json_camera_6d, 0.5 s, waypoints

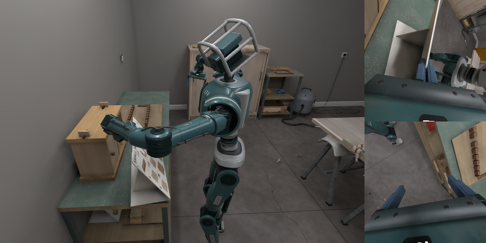R 97 -258 1493, -15 84 51, -97 -23 9, 110. L -241 83 1031, 33 37 87, 84 -53 -9, 3. Base. Camera 840, 0 -87 -49
{"right": {"position": [0.097, -0.258, 1.493], "rotation": [-0.193, 0.482, -0.854, -0.969, -0.231, 0.088], "gripper": 0.110}, "left": {"position": [-0.241, 0.083, 1.031], "rotation": [-0.426, -0.765, 0.482, 0.844, -0.529, -0.093], "gripper": 0.003}, "base": [0.000, 0.000, 0.000]}

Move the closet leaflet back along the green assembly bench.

{"right": {"position": [0.098, -0.258, 1.494], "rotation": [-0.193, 0.482, -0.855, -0.969, -0.231, 0.088], "gripper": 0.110}, "left": {"position": [-0.273, 0.070, 1.079], "rotation": [-0.313, -0.793, 0.523, 0.860, -0.470, -0.199], "gripper": 0.000}, "base": [0.000, 0.000, 0.000]}
